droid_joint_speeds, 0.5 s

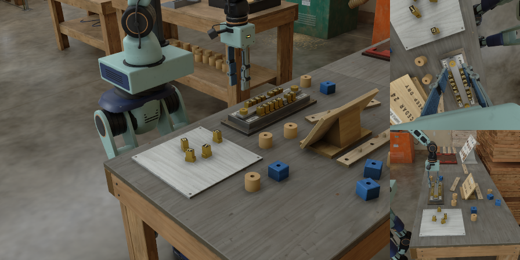R joints -50 14 -33 126 11 43 101, 379 126 149, 1 0 -100, -100 3 -1, 43. Torso joints 399. Base. Camera 1372 -797 704, -71 53 -47, 62 78 -7

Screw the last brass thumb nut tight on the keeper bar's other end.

[-0.11, -0.33, -0.03, 0.09, -0.27, 0.18, 0.25, 0.69, 0.000, 0.000, 0.000, 0.000]
